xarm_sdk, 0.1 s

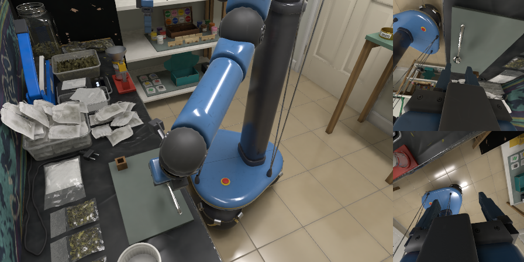R 347 -322 163, 9 -1 -100, -9 -100 0, 94. L 403 496 92, 8 -49 -87, 99 13 2, 36. Base. Camera 444 900 595, -20 -72 -66, -97 26 1
right.set_servo_cartesian([347.0, -321.8, 162.9, 179.8, -5.2, -5.1])
right.set_gripper_position(850)
left.set_servo_cartesian([402.7, 495.6, 91.9, 178.9, 29.6, 96.9])
left.set_gripper_position(326)
base.move(0.0, 0.0, 0.0)

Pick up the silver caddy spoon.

right.set_servo_cartesian([346.9, -322.0, 163.1, 179.8, -5.2, -5.1])
left.set_servo_cartesian([400.0, 508.9, 71.5, 179.9, 30.3, 98.9])
base.move(0.0, 0.2, 0.0)
